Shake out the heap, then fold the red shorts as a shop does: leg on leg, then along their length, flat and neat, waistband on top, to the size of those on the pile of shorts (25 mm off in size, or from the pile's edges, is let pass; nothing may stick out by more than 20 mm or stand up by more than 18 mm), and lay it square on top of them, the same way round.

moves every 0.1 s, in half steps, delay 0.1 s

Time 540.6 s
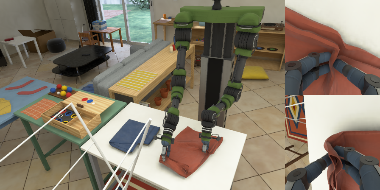C531 R510752476482588457534547582000t500495645i512510648m488511648e549690595 L577764499500600500462500407003t500510643i512490644m488490644e641712580

Lt500507503i500495503m500495503
L500504500t500500502i500500502m500500502
Li500502502m500502502
Lt500498501i500503501m500503501
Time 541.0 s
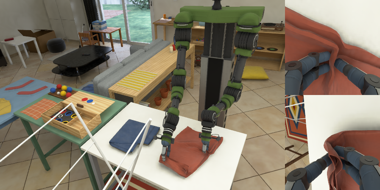C531 R510752476482588457534547582000t500495645i512510648m488511648e549690595 L577764499500600500462500407005t500511645i512489646m488489646e641712580

L501506502t500497500i500504500m500504500
Lt500496500i500505500m500505500
L501504502t500496500i500505500m500505500
Lt500501500i500503500m500503500
Lt500493497i500507497m500507497
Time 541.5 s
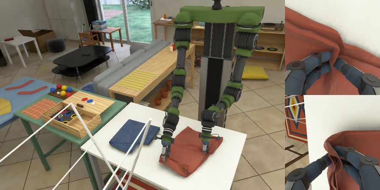C531 R510752476482588457534547582000t500495645i512510648m488511648e549690595 L577764499500600500462500407002t500510646i512491648m488491648e641712579

Lt500484492i500514494m500514494
L501504502t500476487i500519490m500519490
hold
L500502500
hold
L500504500
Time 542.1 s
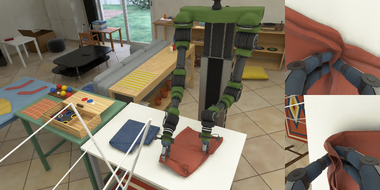C531 R510752476482588457534547582000t500495645i512510648m488511648e549690595 L577764499500600500462500407000t500507644i512493647m488493646e641712579

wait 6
L500494500
L500490500
L500482500
L501476502
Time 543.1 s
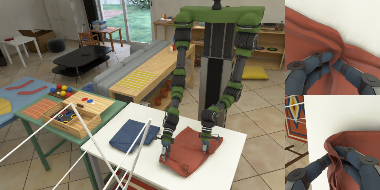C531 R510752476482589457534547582000t500495645i512510648m488511648e549690595 L577763499500600500462501407000t500507644i512493647m488493646e641712579

L501470502
L501466502
L501466502
L500466500
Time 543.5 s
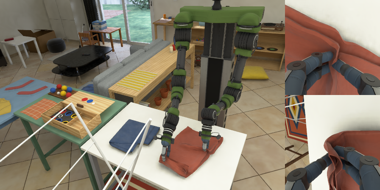C531 R510752476482589457534547582000t500495645i512510648m488511648e549690596 L577759499500600500462501408000t500507644i512493646m488493646e641712579

L501466502
L501468502
L501470502
L501474502
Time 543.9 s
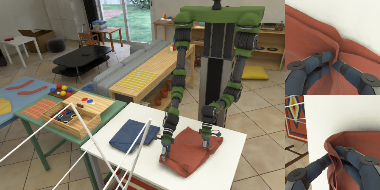C531 R510752476482589457534547582000t500495645i512510648m488511648e549690596 L577754499500600500462500407000t500507644i512493646m488493646e640712579

L501482502
hold
hold
hold
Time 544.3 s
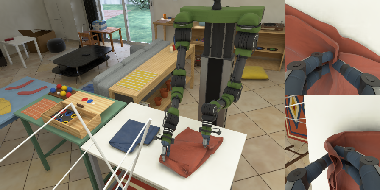C531 R510752476482589457534547582000t500495645i512510648m488511648e549690596 L577752499500600500462500407000t500507644i512493646m488493646e640712578

hold
L504498498
L508496494
L511496490
L514496487
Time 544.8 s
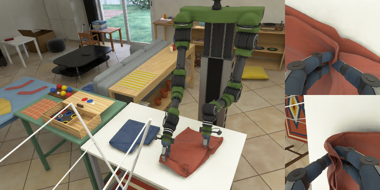C531 R510752476482589457534547582000t500495645i512510648m488511648e549690596 L577752498500600500462501408000t500507644i512493646m488493646e640712578

L516496486
L516498486
L514498487
L512498488
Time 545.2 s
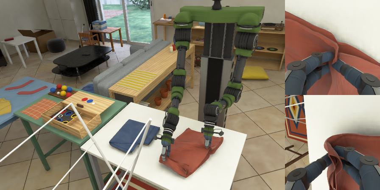C531 R510752476482589457534547582000t500495645i512510648m488511648e549690596 L579751496500600500462501407000t500507644i512493646m488493646e641712577

hold
hold
hold
hold
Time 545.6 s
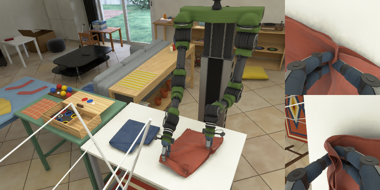C531 R510752476482589457534547582000t500495645i512510648m488511648e549690596 L580751494500600500462501407000t500507644i512493646m488493646e641712577

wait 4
L501504502
L500510500
L499518498
L497522499
L497524499
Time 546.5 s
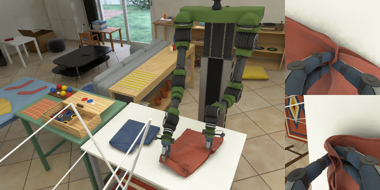C531 R510752476482589457534547582000t500495645i512510648m488511648e549690596 L580754494500600500462501408000t500507644i512493646m488493646e641712577

L497526499
L497528499
L498530501
L498528501
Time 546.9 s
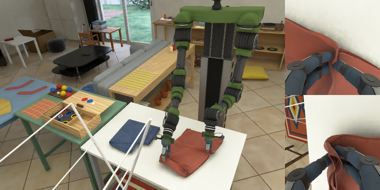C531 R510752476482589457534547582000t500495645i512510648m488511648e549690596 L580758494500600500462501407000t500507644i512493646m488493646e641711577

L499526503
L499524503
L499520503
L499516503
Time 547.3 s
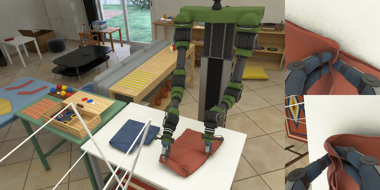C531 R510752476482589457534547582000t500495645i512510648m488511648e549690596 L579762494500600500462500408000t500507644i512493646m488493646e641712577

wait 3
Lt500480489i500518491
Lt500486493i500512494m500512494
Lt500499498i500501498m500501498
Lt500508501i500494500m500493500
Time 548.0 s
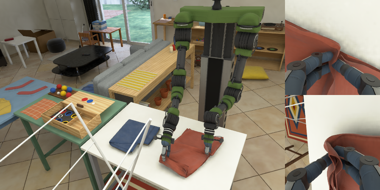C531 R510752476482589457534547582000t500495645i512510648m488511648e549690595 L579763494500600500462500408000t500507644i512492646m488493646e641712577

Lt500510501i500493500m500492500
Lt500510502i500493501m500493501
Lt500507502i500495501m500497501
Li500496500
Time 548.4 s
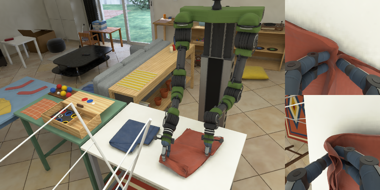C531 R510752476482589457534547582000t500495645i512510648m488511648e549690595 L579763494500600500462501407013t500516645i512486646m488486646e641712577

Lt500506501i500494501m500497500
Li500494500
Lt500506500i500493501m500495500
Lt500505499i500493500m500496500
